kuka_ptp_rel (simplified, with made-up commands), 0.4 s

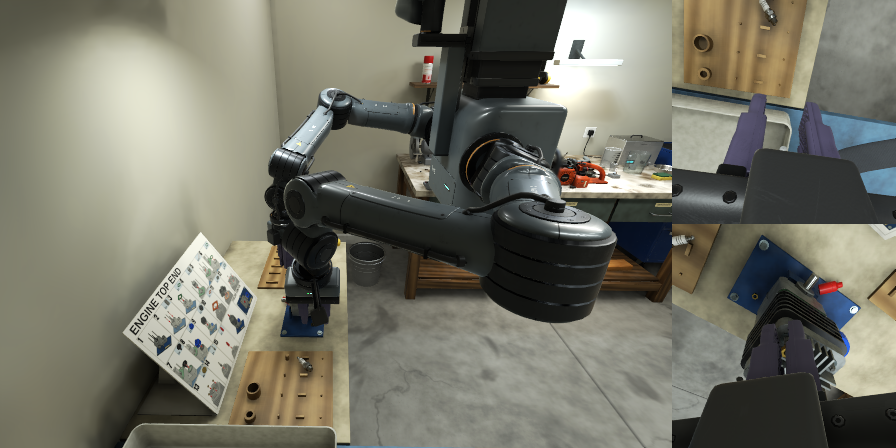R joints 101 -2 -116 77 -67 17 125, 502 36 234, 0 0 -100, 70 -71 0, 9. L joints 110 73 -110 119 -75 15 47, 399 325 303, 0 -26 -97, -100 0 0, 30. Torso joints 721. Base. Camera 354 832 772, 1 -89 -46, -100 -1 0

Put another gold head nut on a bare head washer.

R: PTP_REL {A1 -0.45, A2 -0.19, A3 -0.22, A4 -0.40, A5 0.22, A6 -0.23, A7 -0.15}
R: GRIP(6.4)
